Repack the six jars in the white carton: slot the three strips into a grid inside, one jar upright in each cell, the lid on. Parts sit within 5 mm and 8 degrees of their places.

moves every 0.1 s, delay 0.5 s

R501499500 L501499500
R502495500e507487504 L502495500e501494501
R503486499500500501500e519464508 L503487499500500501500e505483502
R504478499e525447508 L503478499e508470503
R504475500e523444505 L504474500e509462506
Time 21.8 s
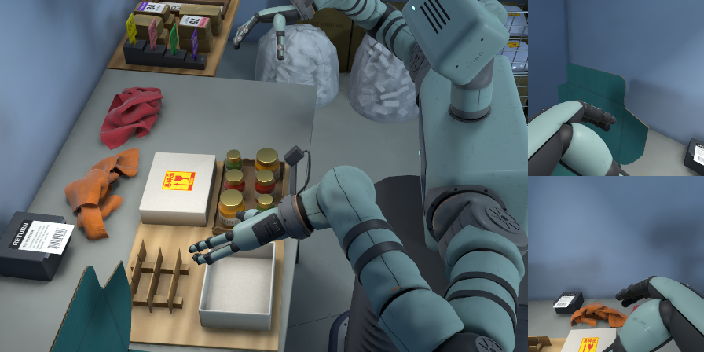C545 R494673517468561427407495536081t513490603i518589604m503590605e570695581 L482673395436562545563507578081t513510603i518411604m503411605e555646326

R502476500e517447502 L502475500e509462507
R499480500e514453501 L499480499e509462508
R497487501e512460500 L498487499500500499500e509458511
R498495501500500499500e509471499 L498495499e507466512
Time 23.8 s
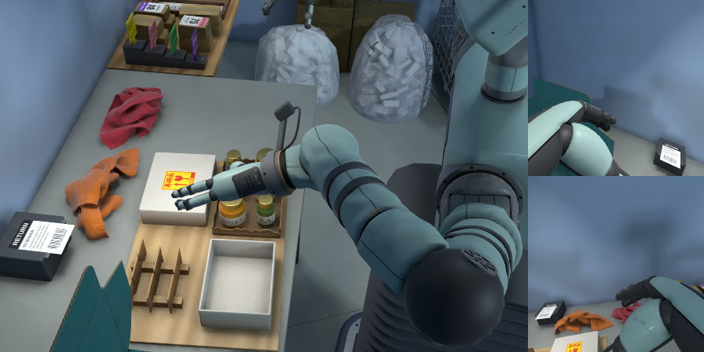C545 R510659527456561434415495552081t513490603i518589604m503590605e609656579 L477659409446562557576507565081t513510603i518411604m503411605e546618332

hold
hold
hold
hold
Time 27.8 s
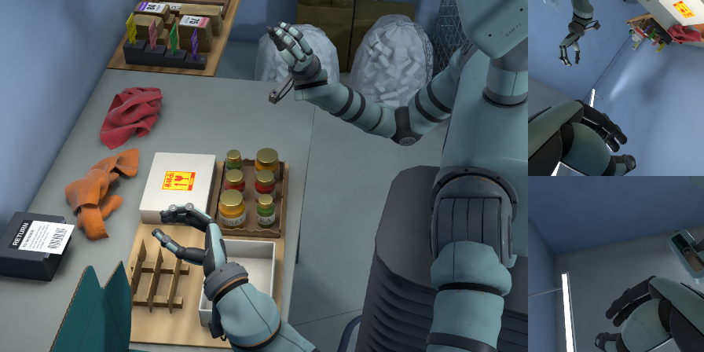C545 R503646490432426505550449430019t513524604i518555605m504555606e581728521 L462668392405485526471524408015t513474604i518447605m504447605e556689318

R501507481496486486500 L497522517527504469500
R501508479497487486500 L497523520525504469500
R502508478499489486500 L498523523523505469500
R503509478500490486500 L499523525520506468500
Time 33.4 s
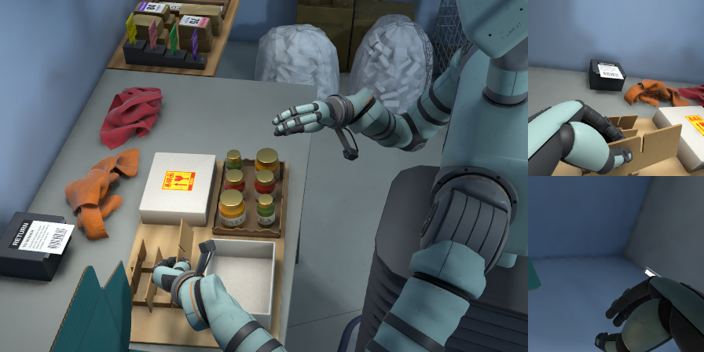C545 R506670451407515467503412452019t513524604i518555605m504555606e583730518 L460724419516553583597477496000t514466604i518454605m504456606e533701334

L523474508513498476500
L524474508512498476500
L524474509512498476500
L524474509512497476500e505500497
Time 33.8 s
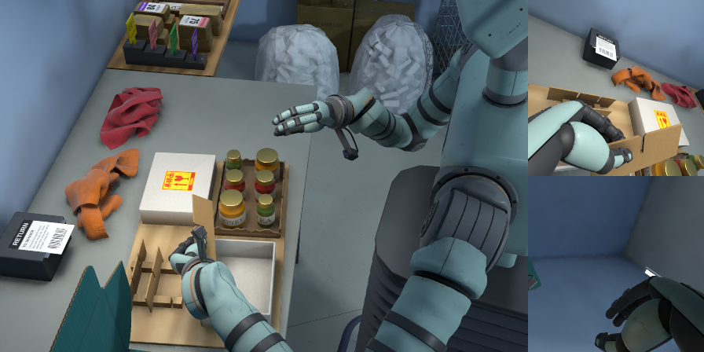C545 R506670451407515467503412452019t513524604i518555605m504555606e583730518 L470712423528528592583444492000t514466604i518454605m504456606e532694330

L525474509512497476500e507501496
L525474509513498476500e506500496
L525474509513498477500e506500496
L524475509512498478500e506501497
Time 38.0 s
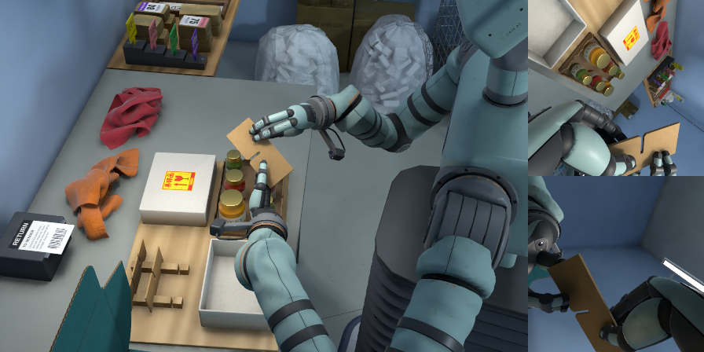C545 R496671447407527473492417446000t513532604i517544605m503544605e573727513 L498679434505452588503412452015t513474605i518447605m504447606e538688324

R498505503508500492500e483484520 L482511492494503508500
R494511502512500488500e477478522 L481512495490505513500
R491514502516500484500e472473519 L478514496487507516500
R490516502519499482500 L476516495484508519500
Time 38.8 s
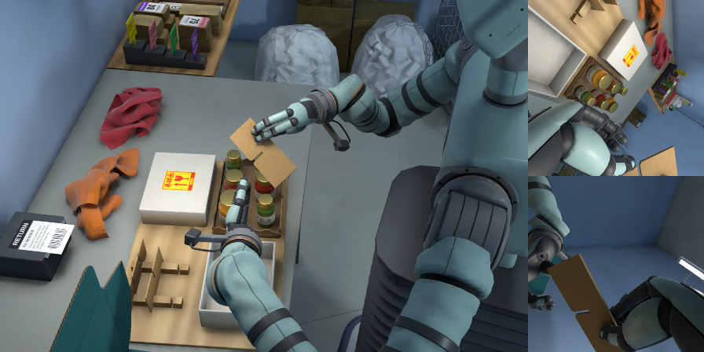C545 R496673449411540477483425436000t513532604i517544605m503544605e566720522 L488685429514461591511409460015t513474605i518447605m504447606e535689326

R490525510515491482500 L476516495484508521500
R491530514512487482500t500509497e493482510 L477516496484508520500
R491533517508484482500e497489507 L477516497484508520500
R490534519507483482500e498492504 L477517496484508521500
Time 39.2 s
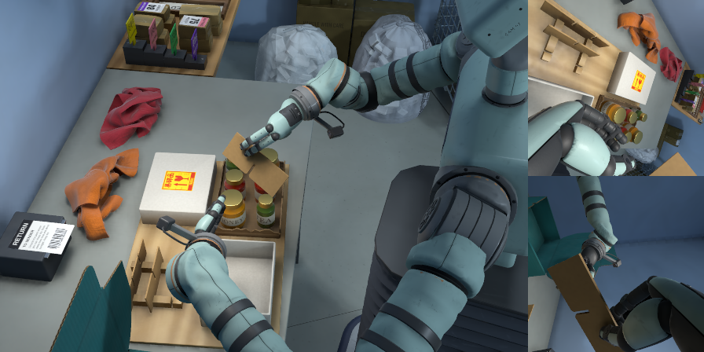C545 R491682450426567493468455417000t513532604i517544605m503544605e553706527 L477695426534491594534408479015t513474605i518447605m504447606e526685330

R492529516505485485500e496493500 L477517496483508521500
R495523511504488489500 L478517496484508520500
R498514507502493493500 L478517496484508520500
R500504503501497497500 L478517497484508521500
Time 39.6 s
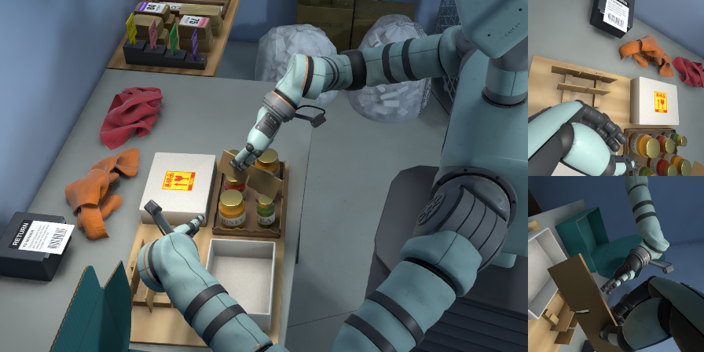C545 R486695454446584504471486405000t513532604i517544605m503544605e546694531 L466704423543527586559420495015t513474605i518447605m504447606e518683336

R501500502 L479517497484508521500
L479518497484508521500
L479519498484509521500
L479519498485508520500
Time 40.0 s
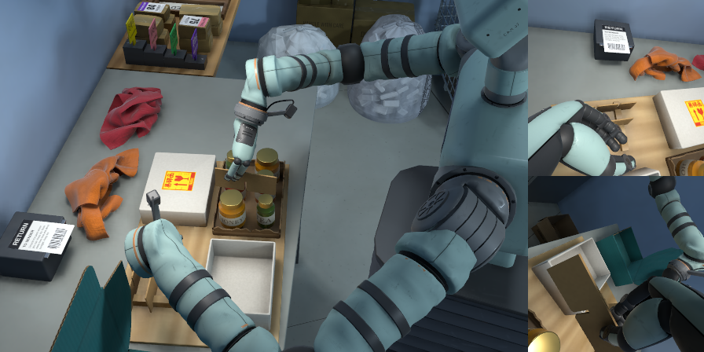C545 R482709460466594502492499400000t513532604i517544605m503544605e545692531 L455713420540560569581441504015t513474605i518447605m504447606e513683342

L482517498486507518500
L485514498488506516500
R502498500 L491509499493505511500
L497503500496502506500
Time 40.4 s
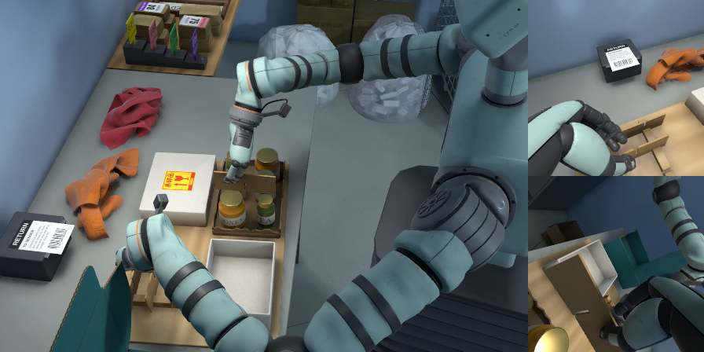C545 R482711461469595502495500400000t513532604i517544605m503544605e545691531 L444723417525585546595469504015t513474605i518447605m504447606e510685347

L500500500
L501499501500500501500
hold
hold
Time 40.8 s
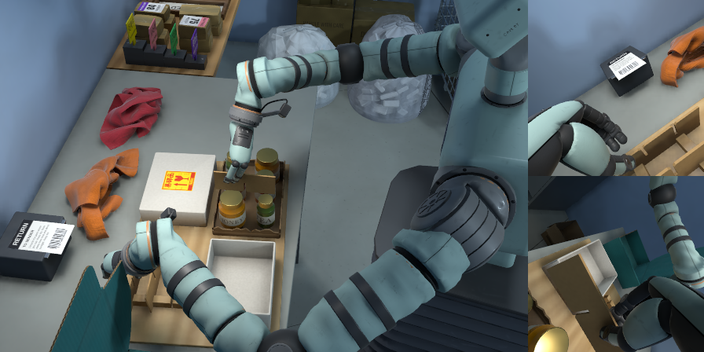C545 R482711461469595502495500400000t513532604i517544605m503544605e545691531 L434731415505597523600495496015t513474605i518447605m504447606e509690351

L502501500
L502506499
L502514499
L502520500t500496500i500502500m500504500
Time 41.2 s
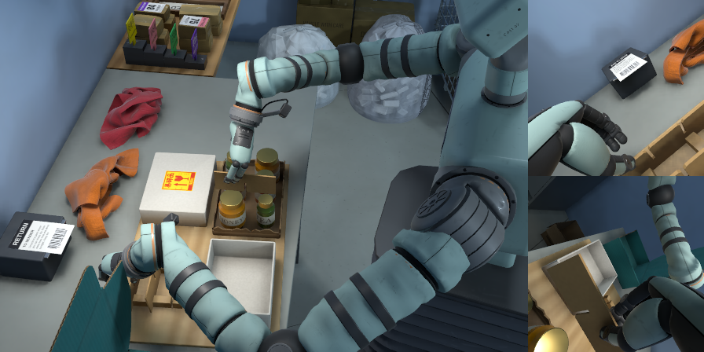C545 R482711461469595502495500400000t513532604i517544605m503544605e545691531 L433733414500598520600501494015t513474605i518447605m504447606e509691352

L501517501t500494500i500505500m500506500
L501511501t500494500
L502504500t500494500i500505500m500506500
Lt500494500i500505500m500506500
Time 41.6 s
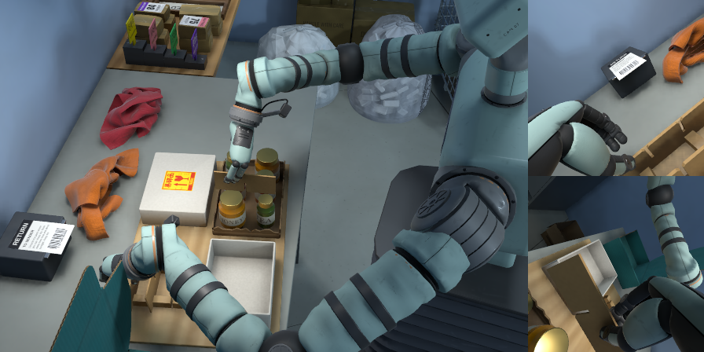C545 R482711461469595502495500400000t513532604i517544605m503544605e545691531 L433735414500598520600501494015t513474605i518447605m504447606e510691352

L501498500t500495499i500505500m500506499
Lt500498499i500505500m500502499
Lt500494497i499502498m500502498
Lt501489496i499504497m500503498
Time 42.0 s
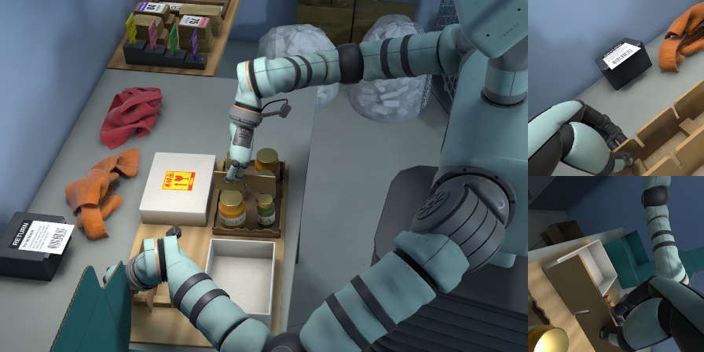C545 R482711461469595502495500400000t513532604i517544605m503544605e545691531 L433742414501598520600501494006t513470605i518451605m504451606e511695353

Lt501487496i499504497
Lt501489496m500504498
L502497501t501490497
L502493501i500506498
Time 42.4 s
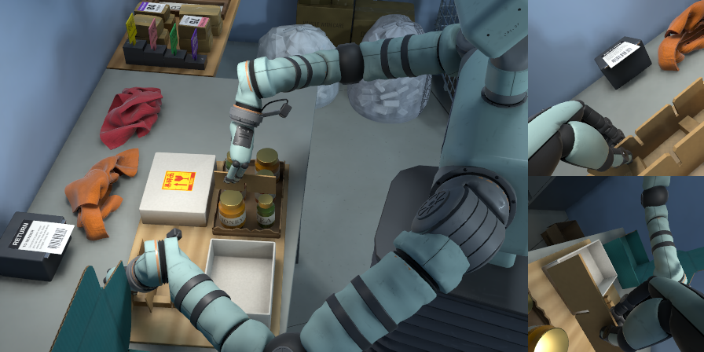C545 R482711461469595502495500400000t513532604i517544605m503544605e545691531 L433743414500598520600501494000t513468605i518455606m504455606e511695353

L502486500
L506473500
L514461500501500500500
L525459498
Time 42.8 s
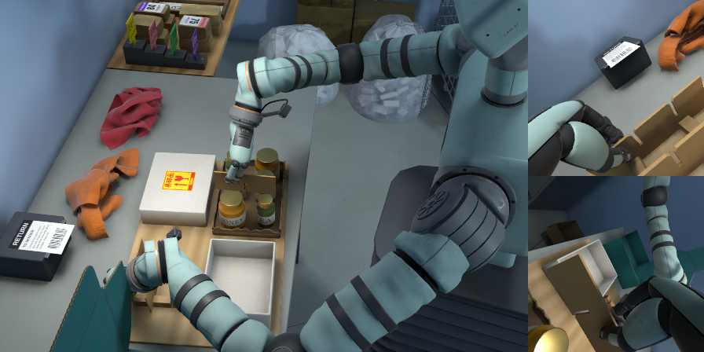C545 R482711461469595502495500400000t513532604i517544605m503544605e545691531 L433743414500598520600501494000t513466604i518454605m504454606e511695353

L536464497502500499500
L543477497503500499500
L545489497503500499500
L546496496
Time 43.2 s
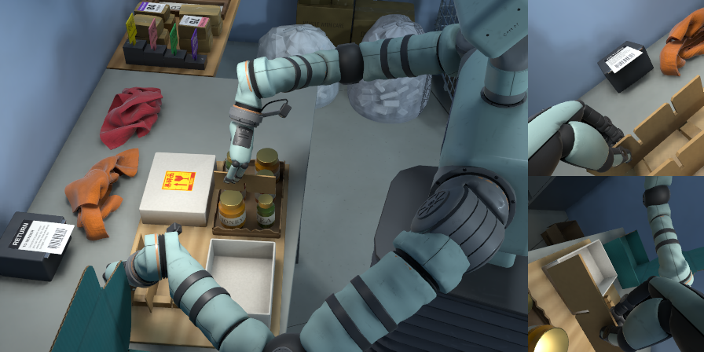C545 R482711461469595502495500400000t513532604i517544605m503544605e545691531 L434737414500598520600501494000t513466605i518454605m504455606e511693351

L546499496502500499500
L546500497503500498500
L546499497503500498500
L544500497502501499500
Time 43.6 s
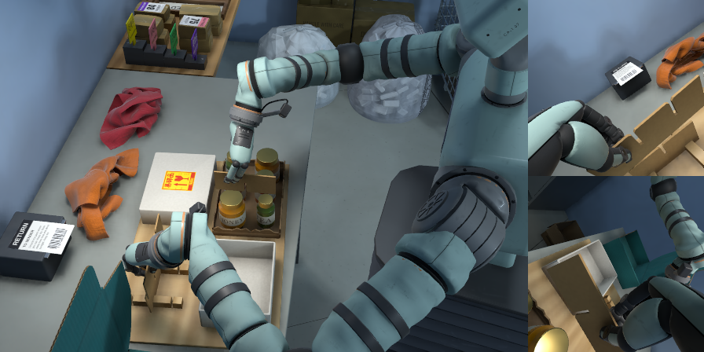C545 R482711461469595502495500400000t513532604i517544605m503544605e545691531 L448723413500597523600501495000t513466605i518454605m504455606e515686341

L539501497502501499500e517500487
L529502498502500499500e513502492
L517501499
L508500500
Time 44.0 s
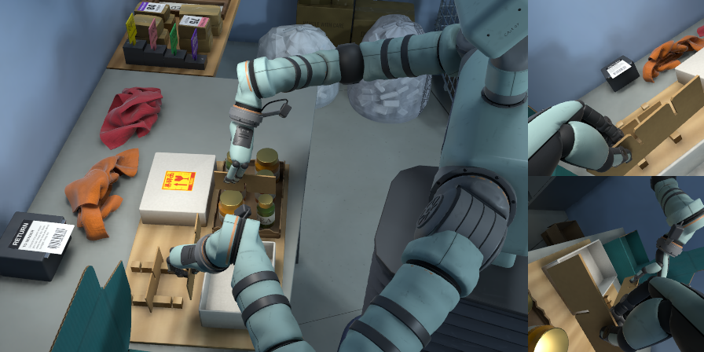C545 R482711461469595502495500400000t513532604i517544605m503544605e545691531 L467722412500596527600501495000t513466605i518454605m504455606e523683332

hold
hold
hold
hold
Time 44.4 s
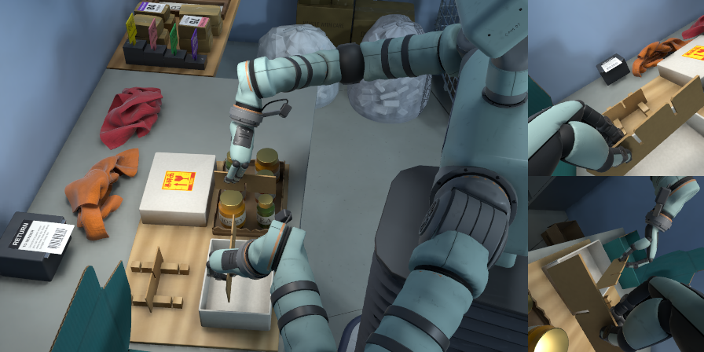C545 R482711461469595502495500400000t513532604i517544605m503544605e545691531 L484723411501595530600501495000t513466605i518454605m504455606e531682326

L503502501500501502500
L503505501499502503500
L502508501499502502500
L501509501
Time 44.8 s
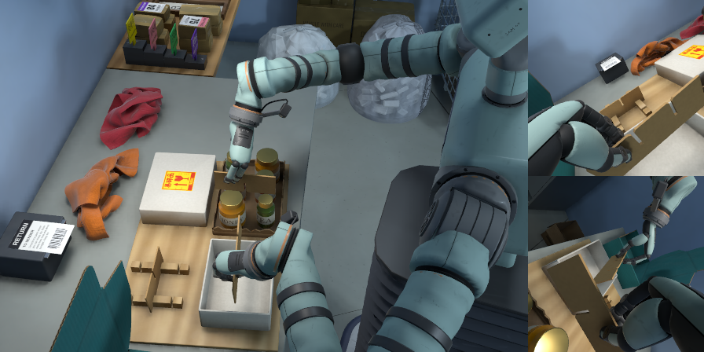C545 R482711461469595502495500400000t513532604i517544605m503544605e545691531 L485723411502595530600500495000t513466605i518454605m504455606e531682325

L501508499500500501500
L501506497
L501505497
L501506498498500500500
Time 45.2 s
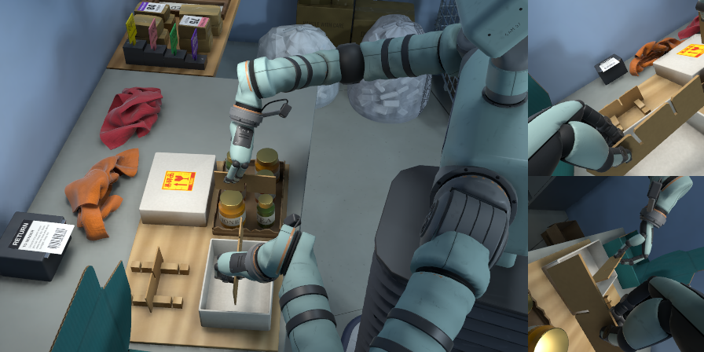C545 R482711461469595502495500400000t513532604i517544605m503544605e545691531 L486725411500596529600503493000t513466605i518454605m504455606e532684325

R501499499 L502509502494500501500
R500501495500500499500 L502512505491500501500
R499506484499499498500 L501514505491500501500
R499510472499499497500 L501516503494500501500
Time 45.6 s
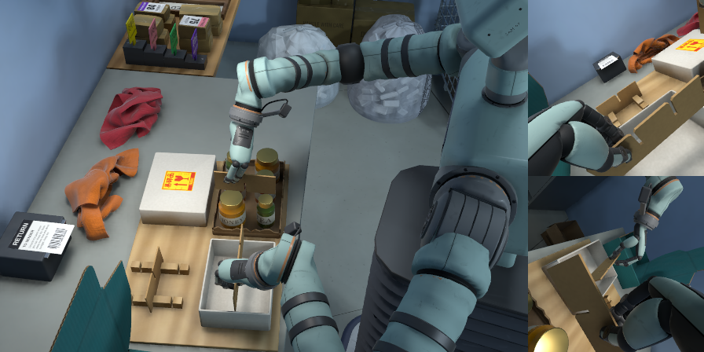C545 R482711461469595502495500400000t513532604i517544605m503544605e545691531 L486729411499596529600503492000t513466605i518454605m504455606e534686325

R498513464499498496500 L501516501498500500500
R497514461498498495500 L502513499502500500500
R497515460498498495500 L502508499
R498515462498498496500 L501503501501500500500
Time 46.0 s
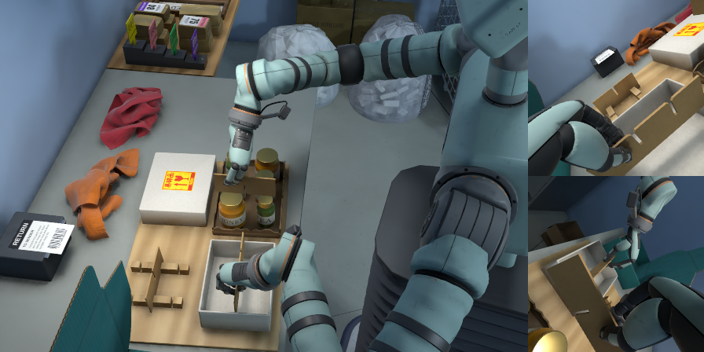C545 R482712459470595502495500400000t513532604i517544605m503544605e544691530 L486735411498598520600503492000t513466605i518454605m504455606e533690328

R499511470499499497500 L501501501
R499507480499500498500
R500503490
hold
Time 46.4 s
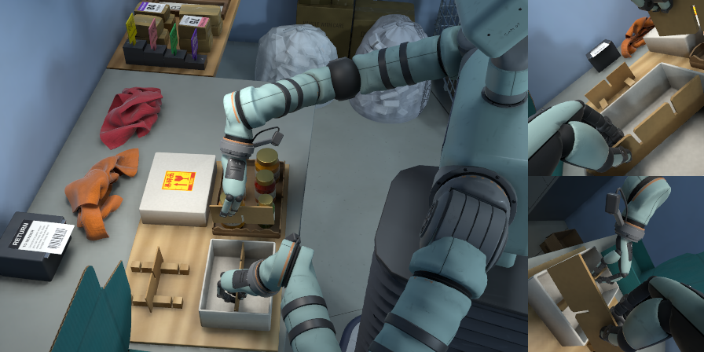C545 R481719443477597499498499400000t513532604i517544605m503544605e540692518 L486742411498598518600503492000t513466605i518454605m504455606e533696330

R502498500
hold
hold
R501502501499499500500 Lt501493497i499505498m500503498
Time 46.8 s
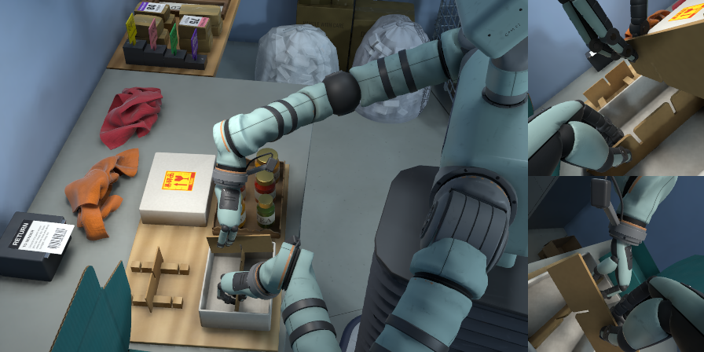C545 R480724431482598498499497400000t513532604i517544605m503544605e538691505 L486743411498598519600503492000t513466605i518454605m504455606e534696330

R500505501 Lt500498499i500502499m500501499
R501506501 Lt500501500i500499500m500499500
R501506501 Lt500501500i500498500
R499506501 Lt500502500i500498500m500498500
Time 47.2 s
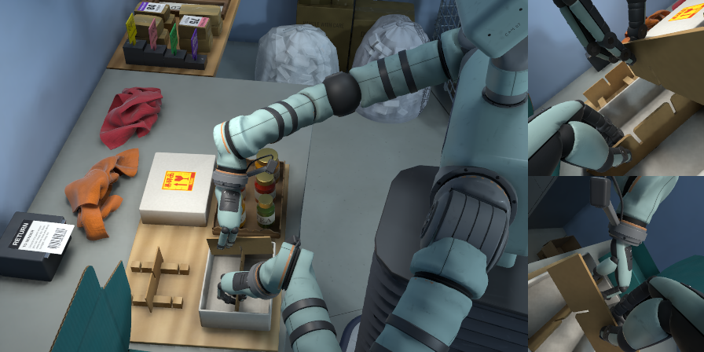C545 R480724430482598498499497400000t513532604i517544605m503544605e538692504 L486743411498598519600503492000t513466605i518454605m504455606e534696330

R498506501 Lt500502500i500497500m500497500
R499506501500499502500 Lt500502500
R502507500500500505500 Lt500502500i500499500
R505511500501500510500 Li500501500
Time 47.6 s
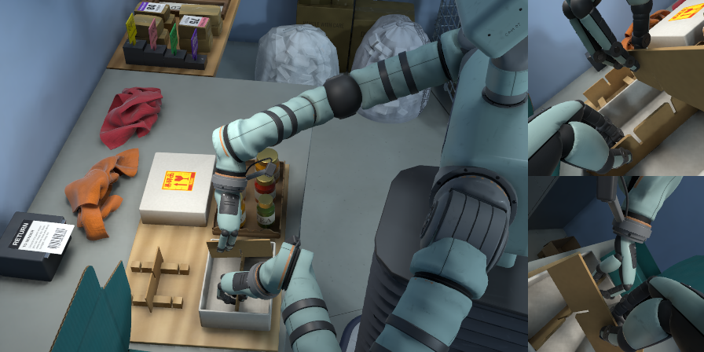C545 R480727430482598497500496400000t513532604i517544605m503544605e539693504 L486743411498598519600503492001t513467605i518454605m504454606e534696330

R508515501501500514500 Lt500503500i500499500m500498500
R506517501501500509500 Lt500505500i500496500m500496500
R503517500500500502500
R501515500500500498500
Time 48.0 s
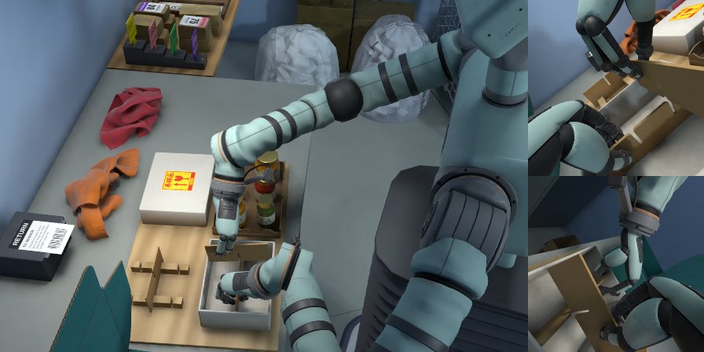C545 R479730430480598496500496400000t513532604i517544605m503544605e539694503 L486743411498598519600503492006t512469605i518451605m504451606e534696330

R501510500500500498500t500507498i500495498m500498499
R501505500t500502500i500498500m500499500
Rt500499500i500501500m500501500
Rt500499500i500501500m500501500
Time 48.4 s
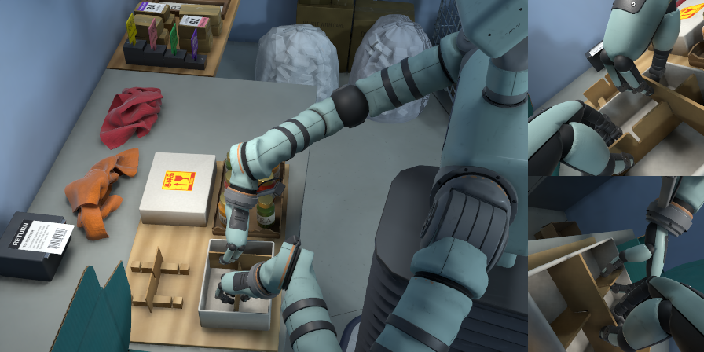C545 R480738430466594497501497400000t513532604i517544605m503544605e544701506 L486743411498598519600503492012t512473605i518449605m504448606e534696330

Rt500498500i500502500m500502500
R501499501t500498500i500503500m500503500
Rt500494500i500508500m500508500
Rt500495500
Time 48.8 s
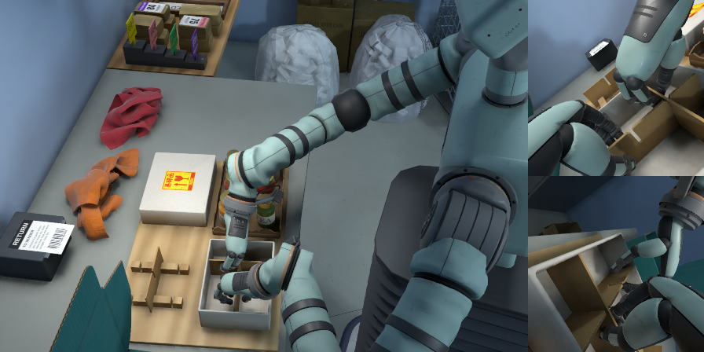C545 R480742430468595497501497400000t513532604i518544606m503544606e544703504 L486743411498598519600503492015t512475605i518447605m504447606e534696330

Rt500497500
hold
hold
hold
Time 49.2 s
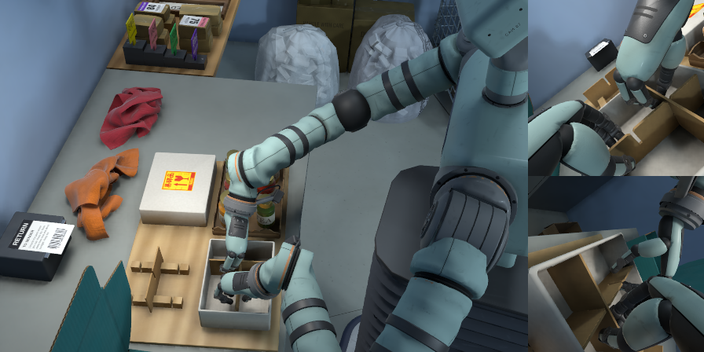C545 R480742430468595497501497400005t512529604i518546606m503547606e545703504 L486743411498598519600503492015t512475605i518447605m504447606e534696330

R501493500 L501491501
R501485501 L501482501
R502472501 L498473501502500500500
R503460501499501501500t500498500i500502500m500502500 L492468501504500499500
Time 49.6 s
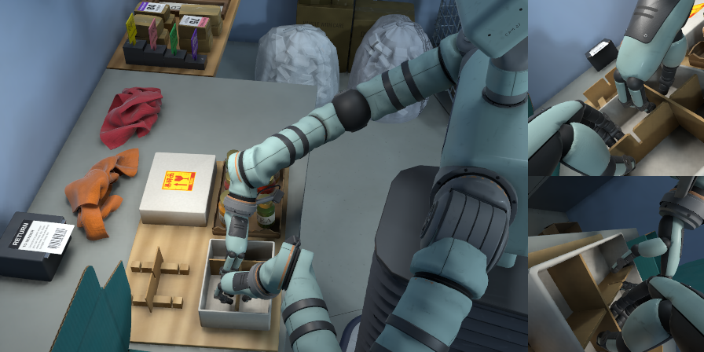C545 R480742430468595497501497400015t512526604i518553606m503553606e545703504 L486743411498598519600503492015t512475605i518447605m504447606e534696330

R507458503497504504500 L480479503509500499500
R510458505496508508500 L467493505515500498500
R514455507494513512500e504496528 L457500506519500497500
R519453509491516516500e506496531 L451502506522499498500
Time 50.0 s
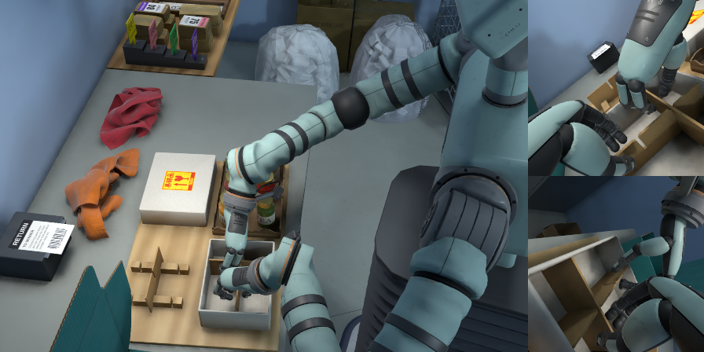C545 R480738430468595497500497400015t512525604i518553606m503553606e544702505 L486738411498598519600503492015t512475605i518447605m504447606e533695330

R521453509490516517500e510505522 L448503507523499498500
R521453510489514517500e514515511 L449503507523499498500
R520457512486511518500e519523508 L456503505520499499500
R520463514483508518500e524528508 L465503504516499499500
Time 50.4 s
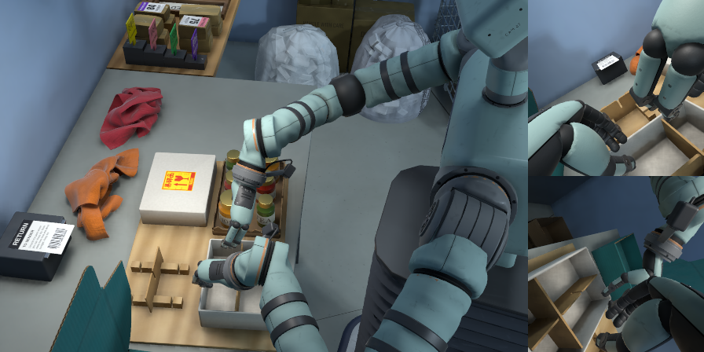C545 R483719432460591496491492401019t512524604i518555606m503555606e542698512 L474731413501593536600502492016t512475605i518447605m504447606e531689329

R519468516481505518500e530530509 L478501503510499500500
R518471517480502518500 L491499502505499501500
R519473517480501519500 L498499500
R519474517480501519500 L501499500
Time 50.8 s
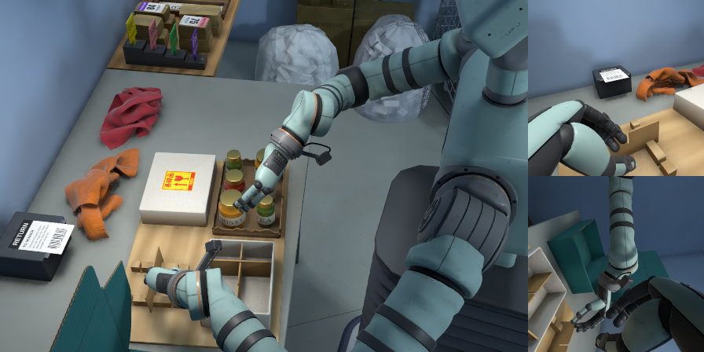C545 R490698436437577493474471408019t512524605i518555606m503555606e546700522 L452732416504576565600500493016t512475605i518447605m504447606e527693333

R517475516480501518500
R515476514481501517500
R512481512485501514500
R509487509490501510500
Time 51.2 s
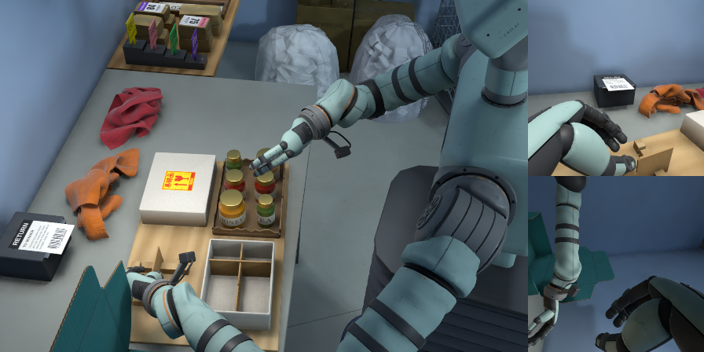C545 R498684443419554478481439423019t512524605i518555606m503555606e559712526 L443733417504566575600501494016t512475605i518447605m504447606e523694338

R506492505494501506500
R503496502497501503500
hold
hold
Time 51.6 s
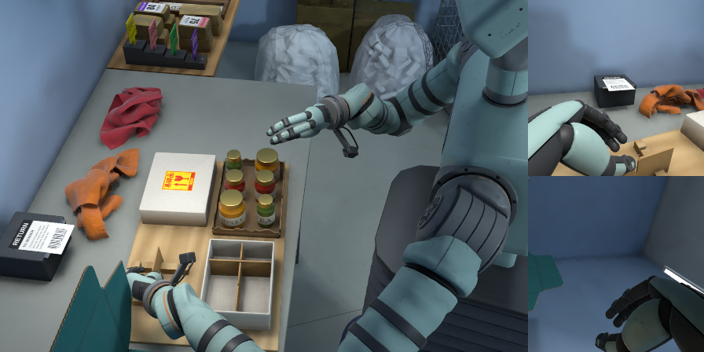C545 R504672449409524467498416445019t512524605i518555606m503555606e575724525 L443733417503567575600501494016t512475605i518447605m504447606e523695338

R501499501 L500502501499500496500
L499506501499500494500
L500513501499500495500
L501519500499499497500t500496500i500502500m500504500
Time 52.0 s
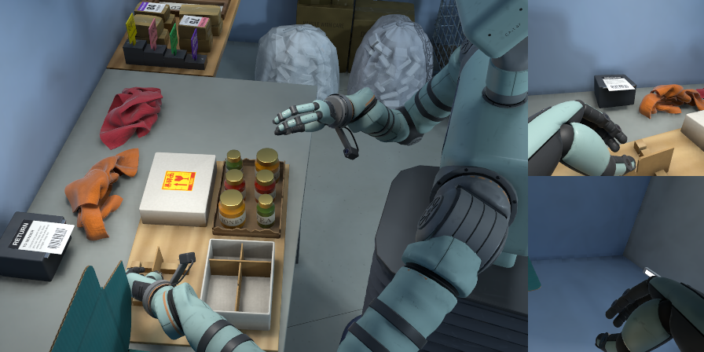C545 R506669451407515467503412452019t512524605i518555606m503555606e581729522 L443733417503567575600501494016t512475605i518447605m504447606e523695338

L501517500t500494500i500504500m500506500
L501512501500500500500t500494500i500505500
L501505500t500494500i500505500m500506500
Lt500495500i500505500m500506500
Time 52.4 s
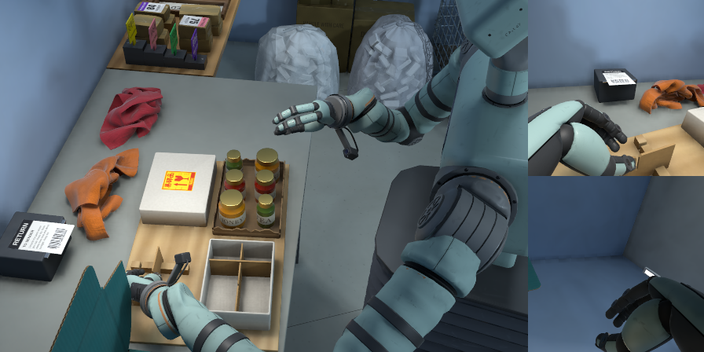C545 R506670451407515467503412452019t512524605i518555606m503555606e581729522 L442736417507567574600495494016t512475605i518447605m504447606e521695339

Lt500495500i500505500m500506500
Lt500499499i499505500m500501499
Lt501495498i499501499m500503498
Lt501491496i499503498m500504497
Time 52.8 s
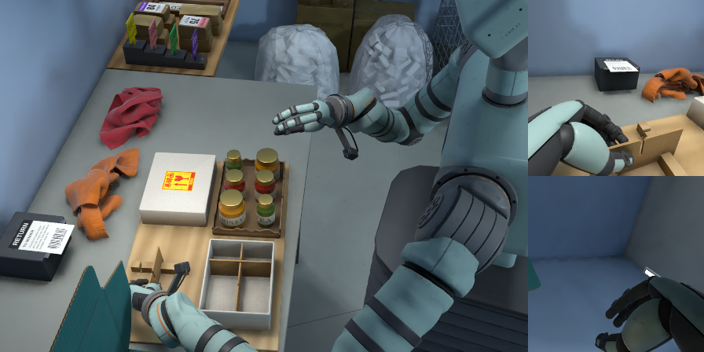C545 R506670451407515467503412452019t512524605i518555606m503555606e581729522 L442743417508567574600493495006t512470605i518451605m504452606e522698342

Lt501487496i500504498m500505498
Lt501489497i500505498
hold
L501492501
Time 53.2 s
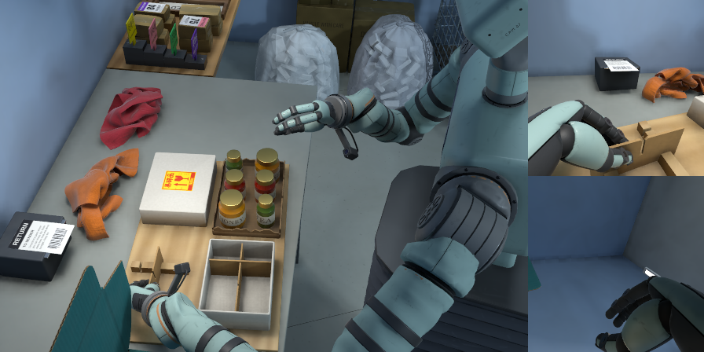C545 R506670451407515467503412452019t512524605i518555606m503555606e581729522 L442743417508567574600493495001t512468605i518455606m504455606e522698342

L502484501500500499500t501490496
L505472501501500497500
L509463502503499494500
L516465504507498488500
L522470506510498482500
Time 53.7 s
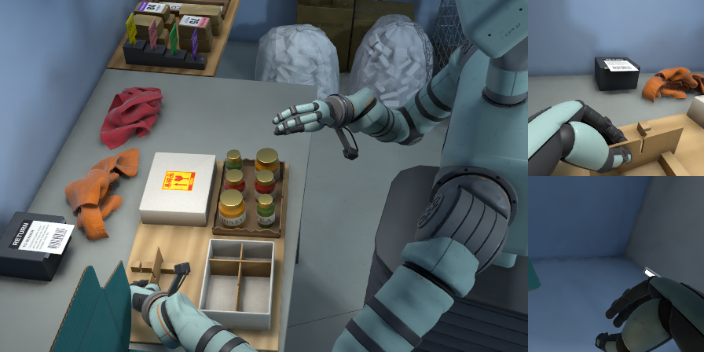C545 R506670451407515467503412452019t512524605i518555606m503555606e581729522 L442743417508567574600493495000t512466605i518455605m503455606e522698342

L526472507511498478500
L528472508512497477500
L529473508513497476500
L530473508513497476500
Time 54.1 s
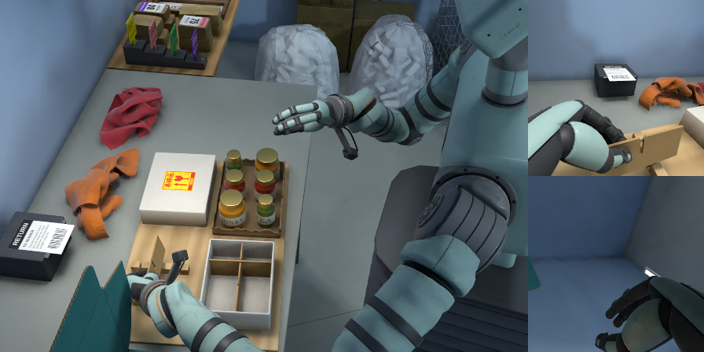C545 R506670451407515467503412452019t512524605i518555606m503555606e581729522 L444732418511565575599489496000t512466604i518455605m503455606e521692338

L530472509513497476500
L530472509513498476500
L530473508513498476500
L531473508513497475500
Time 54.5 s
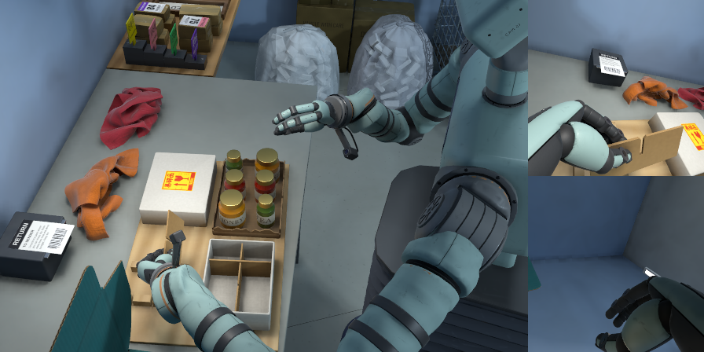C545 R506670451407515467503412452019t512524605i518555606m503555606e581729522 L455719421524545586592460496000t512466604i518455605m503455606e522685333

L531473509513497475500
L531473509513497476500
L531473509514497476500
L531473509514497476500
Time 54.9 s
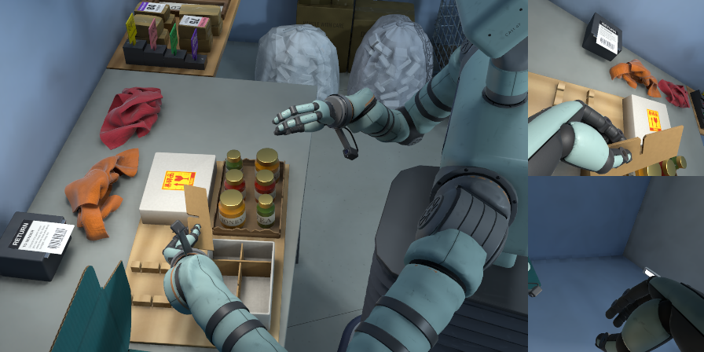C545 R506670451407515467503412452019t512524605i518555606m503555606e581729522 L468707425531517594572432488000t512466604i518455605m503455606e525679329

L531473509513497477500e512508494
L530474509512498478500e513516495
L525479507510498482500e511517498
L518484505507499487500e508515499
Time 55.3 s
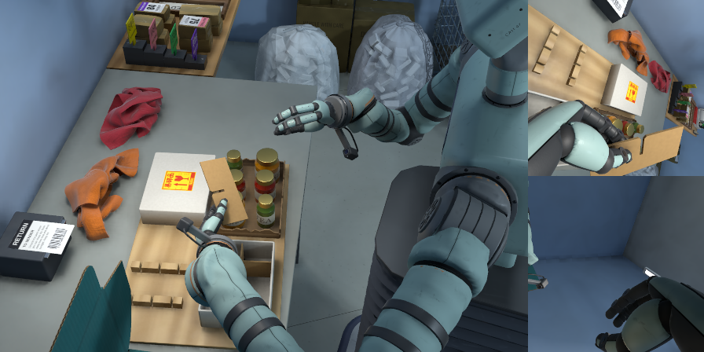C545 R506670451407515467503412452019t512524605i518555606m503555606e581729522 L481695429526486596544414476000t512466604i518455605m503455606e529675325

L510490503504500493500t500491497m501505497e504512501
L504496502502500498500e502508502
Le501505501
hold
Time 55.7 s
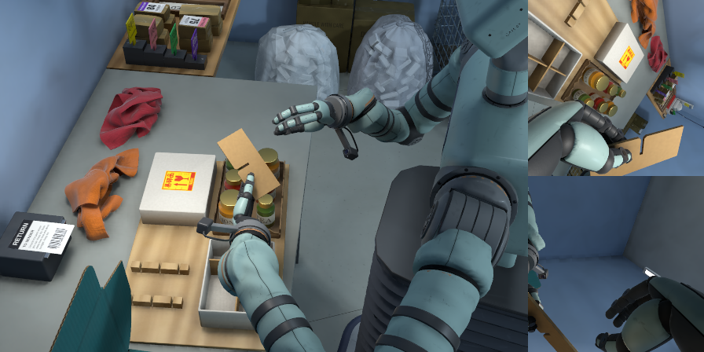C545 R506670451407515467503412452019t512524605i518555606m503555606e581729522 L494683433512460591514410459000t513466604i518455605m503455606e534678323

hold
hold
R499496499502501498500
R495495497504502496500
